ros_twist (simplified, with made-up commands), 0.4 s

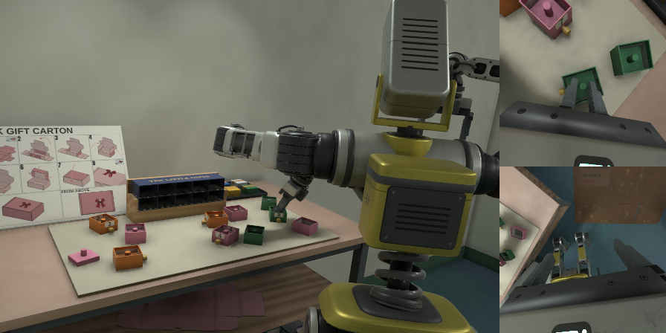R 352 -197 342, 0 0 -100, 0 -100 0, 110. L 457 236 42, 18 42 -89, 92 -39 0, 20. Base. Camera -832 280 490, 97 5 -23, 7 -99 9

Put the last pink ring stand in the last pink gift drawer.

right_twist: {linear: {x: 0.000, y: 0.000, z: 0.000}, angular: {x: 0.00, y: 0.00, z: 0.00}}
right_gripper: {position: 0.110}
left_twist: {linear: {x: -0.015, y: 0.017, z: 0.058}, angular: {x: -0.01, y: 0.01, z: 0.01}}
left_gripper: {position: 0.020}
cmd_vel: {linear: {x: 0.000, y: 0.000}, angular: {z: 0.000}}
